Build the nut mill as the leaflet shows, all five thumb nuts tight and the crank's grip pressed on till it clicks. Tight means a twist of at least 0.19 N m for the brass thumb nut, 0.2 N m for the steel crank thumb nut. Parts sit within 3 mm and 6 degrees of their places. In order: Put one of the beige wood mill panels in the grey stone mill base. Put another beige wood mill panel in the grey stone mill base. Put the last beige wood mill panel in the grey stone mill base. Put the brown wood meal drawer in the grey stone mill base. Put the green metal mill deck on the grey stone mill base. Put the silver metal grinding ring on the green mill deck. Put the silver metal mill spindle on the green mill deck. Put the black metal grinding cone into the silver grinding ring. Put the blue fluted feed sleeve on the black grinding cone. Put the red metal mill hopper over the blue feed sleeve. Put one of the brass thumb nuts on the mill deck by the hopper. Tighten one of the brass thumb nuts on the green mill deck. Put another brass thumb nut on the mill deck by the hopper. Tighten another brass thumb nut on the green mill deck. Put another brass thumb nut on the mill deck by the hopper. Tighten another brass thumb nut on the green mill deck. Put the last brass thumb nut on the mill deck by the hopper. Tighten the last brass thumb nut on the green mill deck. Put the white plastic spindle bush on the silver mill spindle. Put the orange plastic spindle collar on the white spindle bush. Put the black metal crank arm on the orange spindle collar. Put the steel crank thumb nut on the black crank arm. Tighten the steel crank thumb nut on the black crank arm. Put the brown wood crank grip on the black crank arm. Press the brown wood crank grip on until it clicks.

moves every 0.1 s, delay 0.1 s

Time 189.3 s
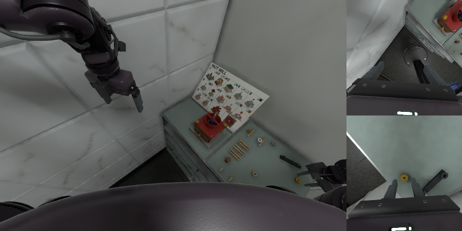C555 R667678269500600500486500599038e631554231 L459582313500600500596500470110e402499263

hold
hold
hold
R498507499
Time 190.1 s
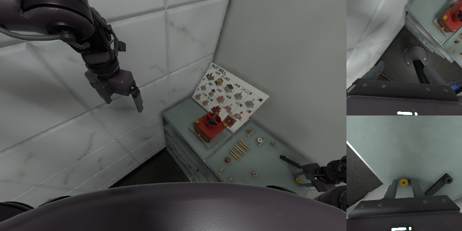C555 R666684269499600500486500599038e631555235 L459582313500600500596500470110e402499263

R499501498
hold
R499499498500500499462
R499499499
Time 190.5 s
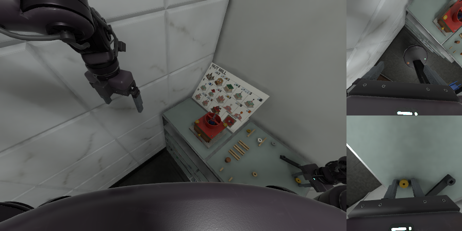C555 R666686269500600500486500599038e631556237 L459582313500600500596500470110e402500263

hold
hold
hold
hold
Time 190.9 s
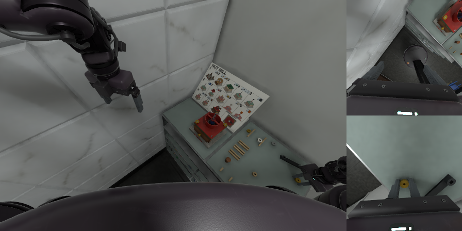C555 R666686269500600500486500599024e631556237 L459582313500600500596500470110e402499263

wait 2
R498487500500499500500
R494475502500496500500e501490482
R481473507500485500500e499487481
R467477514500471500500
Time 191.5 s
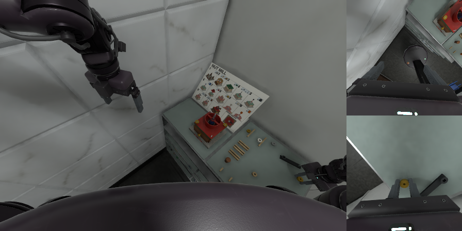C555 R664679270501600500480500598024e631554232 L459582312500600500596500470110e402500263

R455480521500460501500
R447483525500454501500
R445484526500452500500
R445484526500451500500
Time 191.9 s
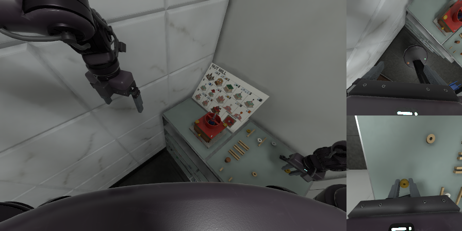C555 R644671280500600500426500568024e630550227 L459582313500600500596500470110e402500263

R445484525500451501500
R445485526500451501500
R445485526500451500500
R445485526500452500500
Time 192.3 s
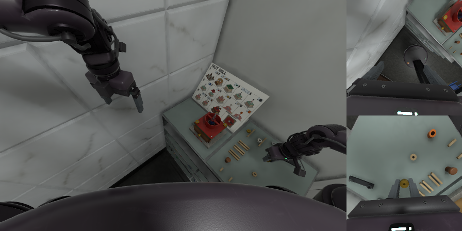C555 R620665292500600500400500499024e631550232 L459582313500600500596500470110e402500263

R445486526500452500500
R445488526500451500500
R445489525500451500500
R445489525500452500500e491514546
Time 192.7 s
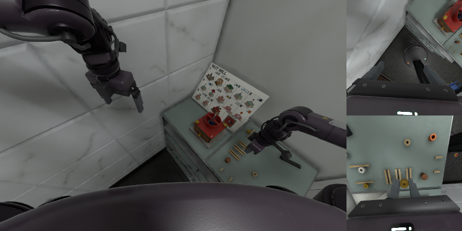C555 R596659303500600500427500431024e631556245 L459582312500600500596500470110e402500263

R445489526500451500500e486510551
R446488526500451500500
R447489524500453500500
R449490523500456501500e474502548
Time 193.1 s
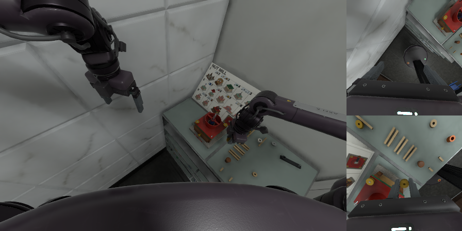C555 R573654315500600500494500400024e625561265 L459582312500600500596500470110e402499263

R458495518500463500500e474495542
R469501514501473500500e477490533
R482507507501485500500
R494510502500495500500
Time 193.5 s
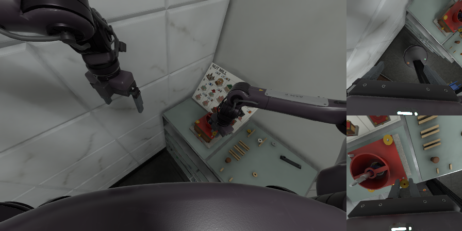C555 R557654323500600500542500409024e615559283 L459582312500600500596500470110e403499262

R500508498500499501500
R501503499
R500500499500500500500
hold
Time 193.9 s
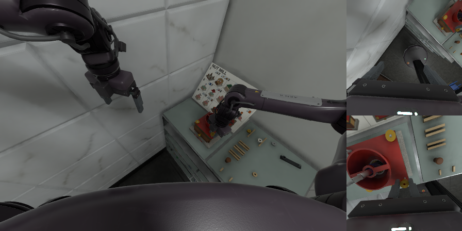C555 R556657323499600500544501410024e613560284 L459582312500600500596500470110e402499263

hold
R500503499
R501506498
R501506498
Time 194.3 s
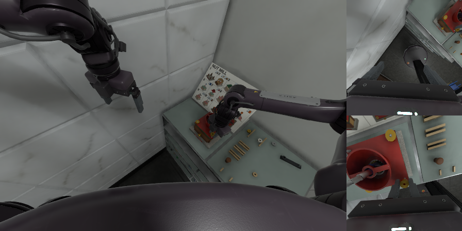C555 R556658323500600500544500410024e613560285 L459582312500600500596500470110e403499263

R500504499
R500502499
hold
hold
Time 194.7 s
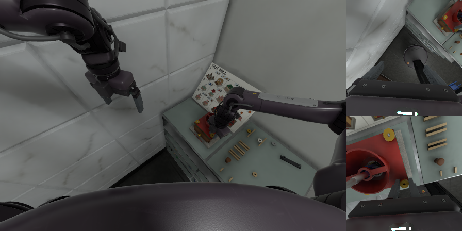C555 R556660323500600500544500410024e612561285 L459582312500600500596500470110e402499262

R499499499
R499500499
R499504499
R500508499500504500500
R500505498500523500500
R499501498501544500500
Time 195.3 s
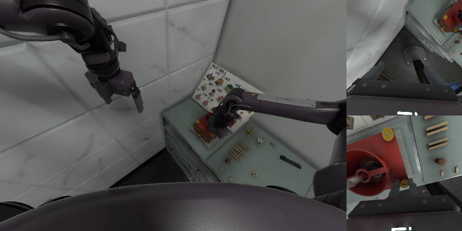C555 R556662323500600500542500409024e612562285 L459582312500600500596500470110e402499263

R499501498501554500500
R499501498500556500500
R499501498500557500500e499505500
R499501498501557500500
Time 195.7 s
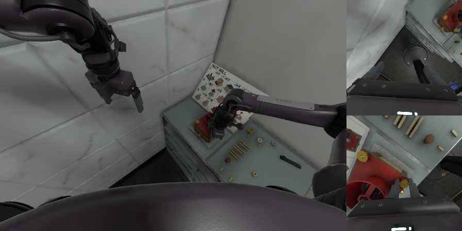C555 R556662323500600500470500405024e612565284 L459582312500600500596500470110e402499263

R499501499500557500500
R499501499500556500500
R499501499501556500500
R499501499501556500500
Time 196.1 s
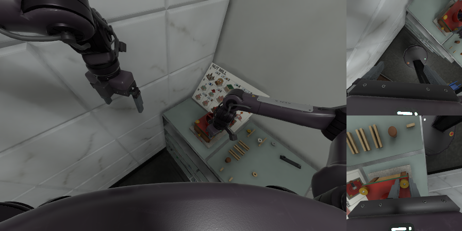C555 R556662322500600500409500459024e613567283 L459582312500600500596500470110e403499263

R499501499500557500500e498504501
R499501500500557500500
R499501500500557500500e497501503
R499501500500557500500e497498504
